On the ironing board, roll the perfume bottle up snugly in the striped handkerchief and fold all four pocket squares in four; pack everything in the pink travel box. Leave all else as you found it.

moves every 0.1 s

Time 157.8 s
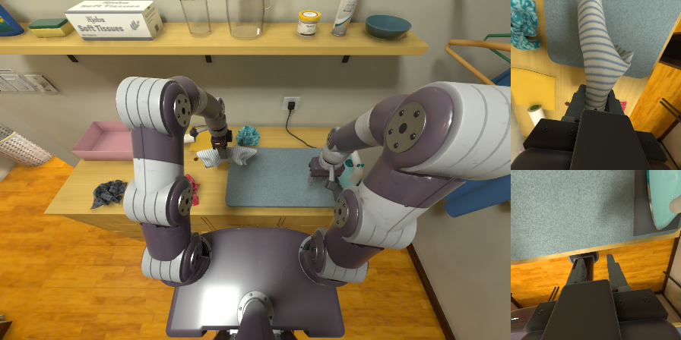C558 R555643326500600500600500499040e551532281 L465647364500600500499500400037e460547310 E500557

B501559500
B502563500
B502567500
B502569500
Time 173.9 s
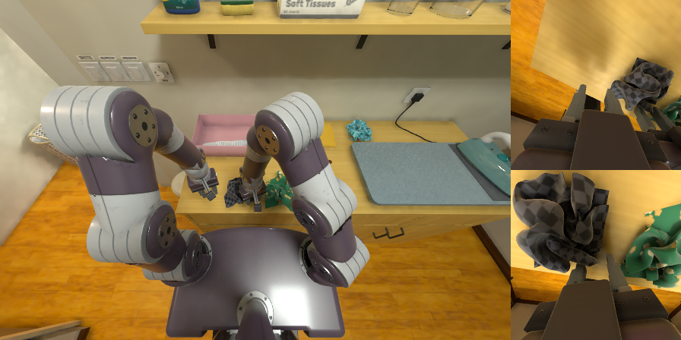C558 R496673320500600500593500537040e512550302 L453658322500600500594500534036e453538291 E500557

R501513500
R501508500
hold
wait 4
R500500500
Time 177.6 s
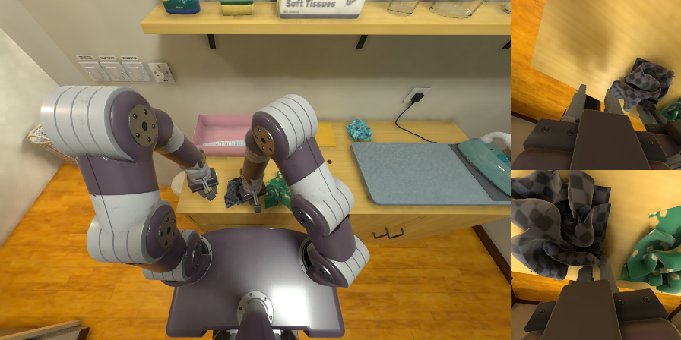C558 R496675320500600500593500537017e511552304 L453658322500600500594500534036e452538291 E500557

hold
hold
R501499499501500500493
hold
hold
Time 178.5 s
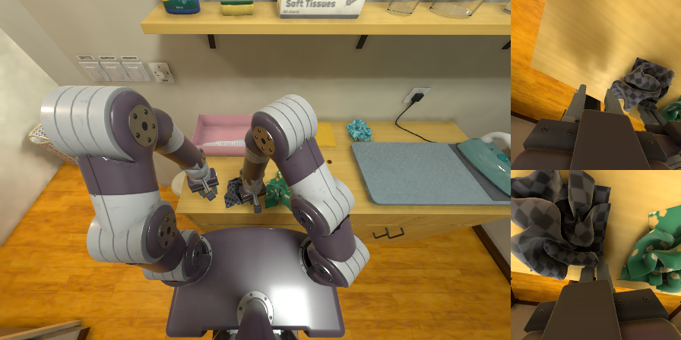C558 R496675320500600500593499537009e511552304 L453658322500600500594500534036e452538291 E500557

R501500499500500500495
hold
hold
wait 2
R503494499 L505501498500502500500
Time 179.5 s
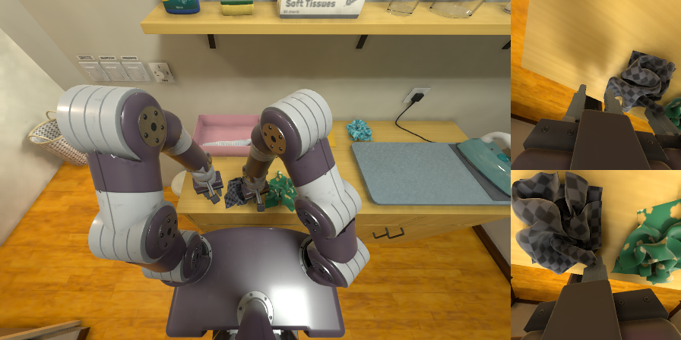C558 R499670320500600500593500537003e514548301 L458661321500600500596500529036e455539292 E500557

R508490497500506500500 L513505495500504500500
R509492498500507500500 L513506494500504499500
R510492498500507500500 L514506494500504499500
R512493497499507500500 L515506494500504500500
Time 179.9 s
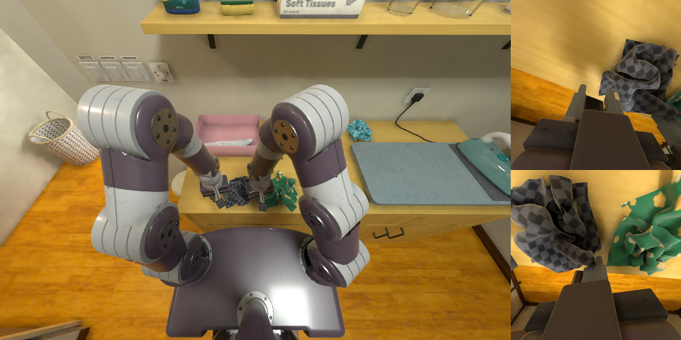C558 R503666319500600500596500527003e518545299 L464663319500600500597500523036e458541294 E500557

R512494497500507500500 L515507494500504500500
R513495498500507500500 L516508493500504499500
R512496498500507500500 L515507493500503499500
R508497498 L510503495
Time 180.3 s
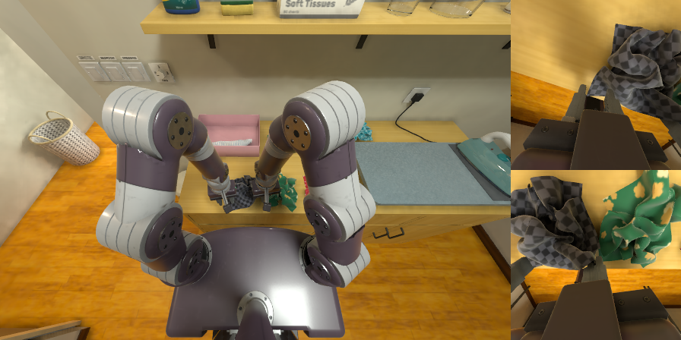C558 R508665318500600500598500517003e522543297 L470667316500600500598500518036e462543296 E500557

R503499498500501500500 L504500498500501500500
R500499499
hold
hold
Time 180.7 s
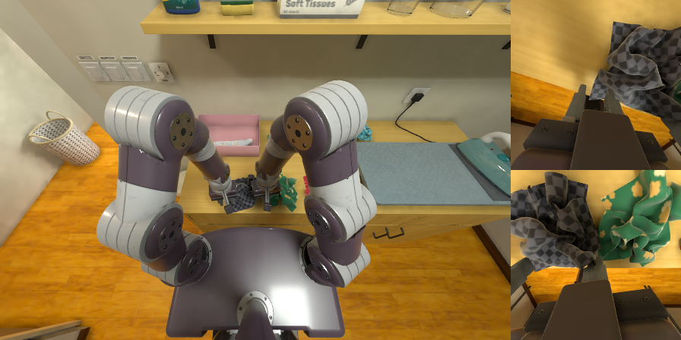C558 R508664318500600500599500517003e523542297 L470667316500600500599500517036e463543296 E500557

hold
B499500500
B491500500
B478500501
L500499496501500500500 B470500501
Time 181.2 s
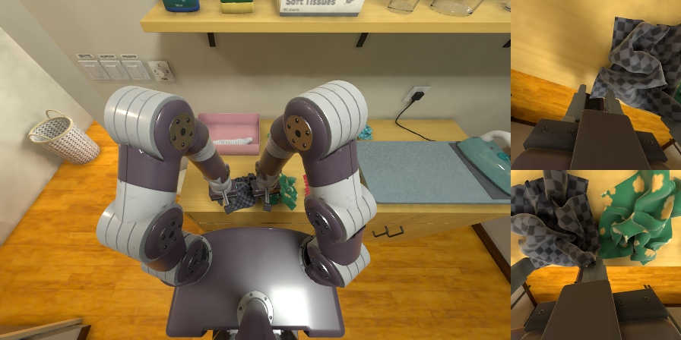C558 R508665317500600499598501517003e523542294 L470667315500600499599500517036e463543293 E500557

B473500500
hold
hold
hold
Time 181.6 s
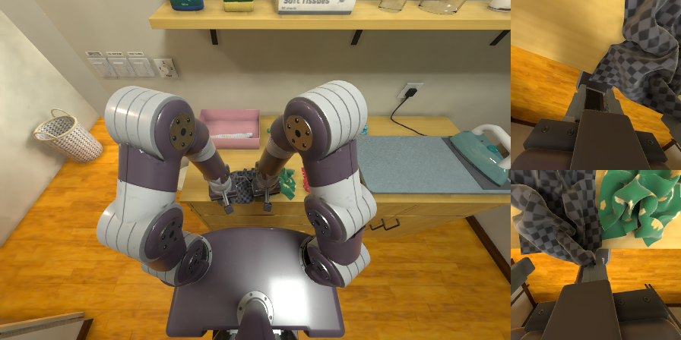C557 R508664320500600500598500517003e523542300 L470666318500600501599500517036e463543299 E500557

hold
hold
hold
hold
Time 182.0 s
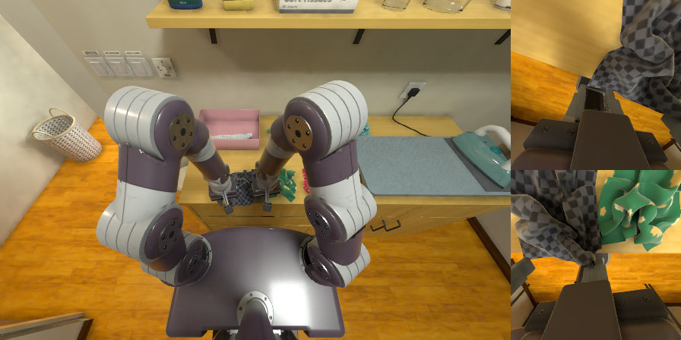C558 R508664318500600500598500517003e523542297 L470667316500600500599500517036e463543296 E500557

hold
hold
hold
hold
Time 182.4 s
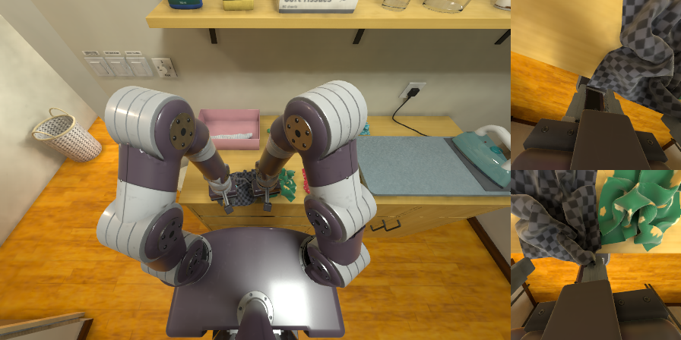C558 R508665318500600500598500517003e523542297 L470667316500600500599500517036e463543296 E500557

hold
L503504500500502500500
L506508503500503500500
L507509504500504500500
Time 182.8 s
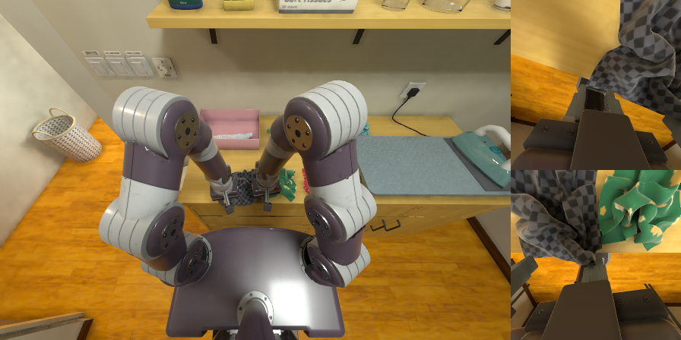C558 R508664318500600500598500517003e523542297 L471669317500600500599500515036e465544299 E500557

L507508503500504500500
L505507502500504500500
L503506501500504500500
L501506499
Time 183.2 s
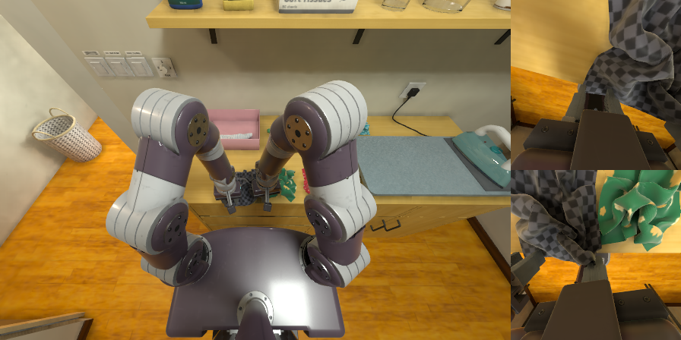C558 R508664318500600500598500517003e523542297 L473672318500600499600501509036e467547302 E500557

L500505499
L500504499
L500503499
hold
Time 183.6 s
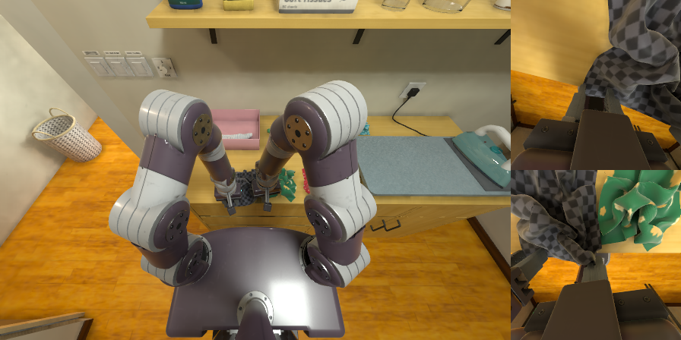C558 R508665318500600500598500517003e523542297 L473674318500600499600500508036e468549304 E500557

hold
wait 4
L501500500
hold
L500500499
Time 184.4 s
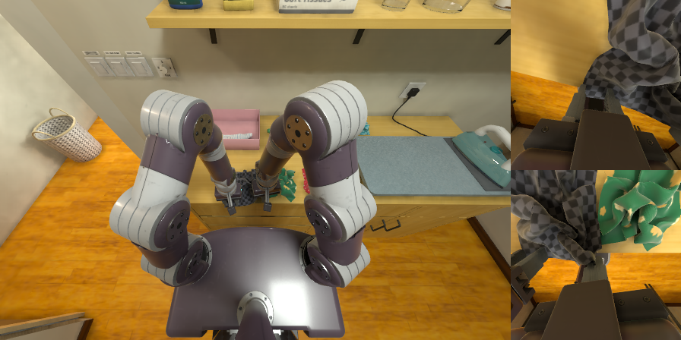C558 R508665318500600500598500517003e523542297 L473675318500600500600500508036e468549304 E500557

hold
L500500499
hold
L500500499
hold
L500500499
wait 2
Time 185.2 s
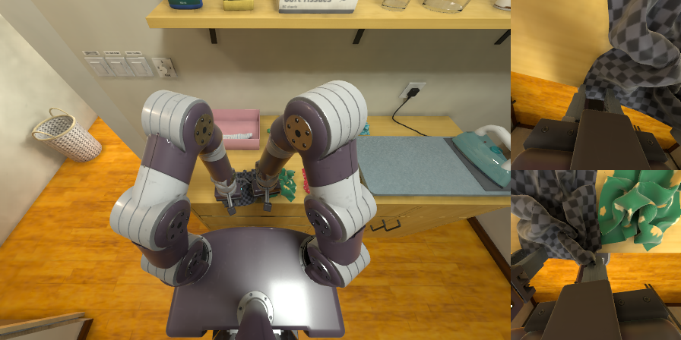C558 R508665318500600500598500517003e523542297 L473675318500600500600500508036e468550304 E500557

L500500499
hold
L500500499
hold
L501500499
hold
L500499499
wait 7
L500500499
hold
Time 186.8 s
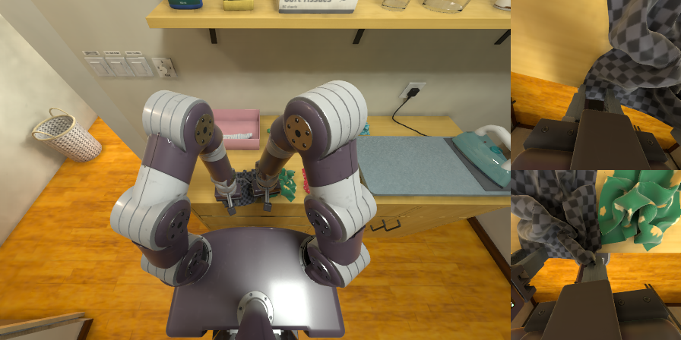C558 R508665318500600500598500517003e523542297 L473675318500600500600500508036e468550305 E500557

L500500499500500500497
L500500499500500500490
L500500499500500500504
L500501499500500500509
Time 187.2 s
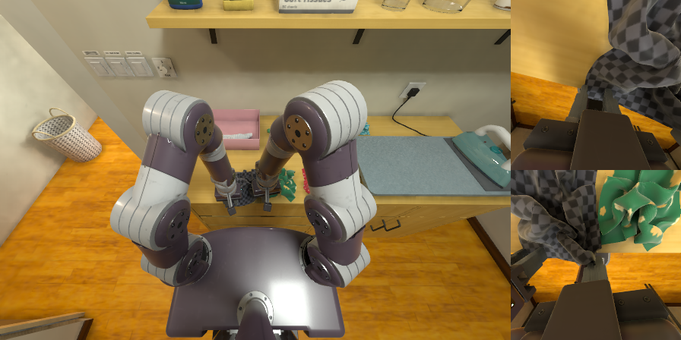C558 R508665318500600500598500517003e523542297 L473675318500600500600500508038e468550305 E500557

hold
hold
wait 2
L500500499500500500496
hold
